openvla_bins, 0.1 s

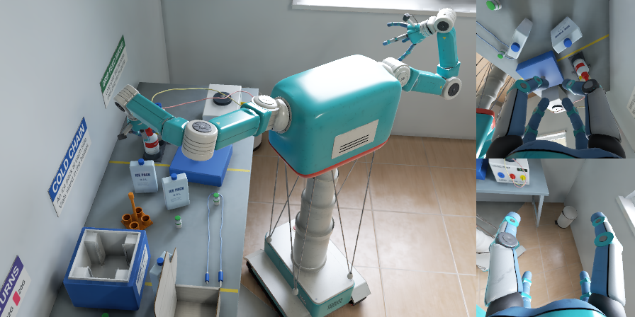R 633 -471 2006, -62 19 76, 72 -23 65, 126, tips 0 -73 123, 72 0 123, 0 72 123, -72 0 123. L -318 -92 1736, 11 43 89, -97 24 1, 33, tips 0 23 123, 23 0 123, 0 -24 123, -23 0 123. Base. Camera 1485, 0 -71 -70

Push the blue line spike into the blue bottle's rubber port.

128 128 128 128 128 128 255 128 128 128 128 128 128 128 128 128 128 128 128 128 128 128 128 128 128 67 128 128 128 128 128 128 128 128 128 128 128 128 124 128 137
